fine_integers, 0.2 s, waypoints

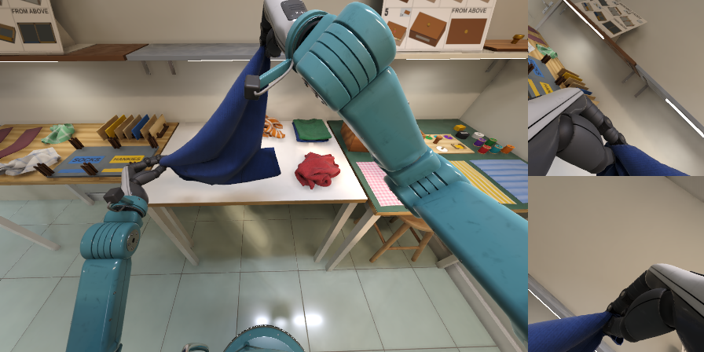R 570 -16 1268, 81 19 -56, 54 13 83, 0, tips 13 42 125, 22 50 125, 2 51 126. L 528 262 1030, 84 -55 0, -55 -84 0, 0, tips 0 -44 120, 19 -36 119, 8 -57 127. Base. Head -1 46. Camera 158 -1 1339, 70 -1 -72, -2 -100 0
57009,-1574,126799,14555,18510,9830,0,1278,4210,12465,2156,4976,12545,233,5138,12576,52811,26224,102983,18881,-5666,18937,0,-39,-4441,12032,1947,-3569,11949,760,-5681,12743,0,0,0,-172,8005

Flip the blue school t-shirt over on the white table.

59828,-1415,128026,14615,18649,9703,37,1882,7493,10830,1857,2844,11438,528,4002,11897,55487,24877,102983,18952,-5650,18839,0,1831,-6926,10943,1871,-2804,11514,529,-4070,11936,-2,0,0,-172,8005
